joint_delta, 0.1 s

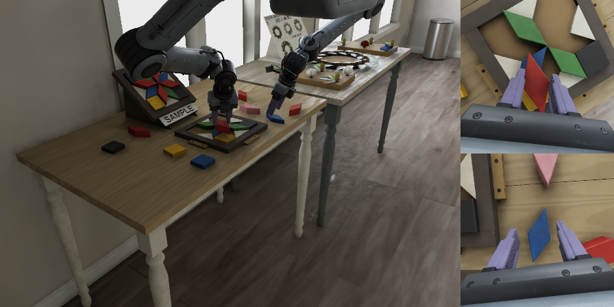R joints 14 60 -74 118 -12 -54 -99, 299 -226 51, 37 7 -93, 19 -98 1, 60. L joints 43 35 -93 110 -36 -54 -86, 344 38 83, 33 -24 -91, -60 -80 0, 39. Torso joints 577. Base. Camera -481 926 603, 58 -66 -48, -76 -65 -2

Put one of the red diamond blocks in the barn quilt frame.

R500499500500500500500500 L504453493465494509479491 B500500500
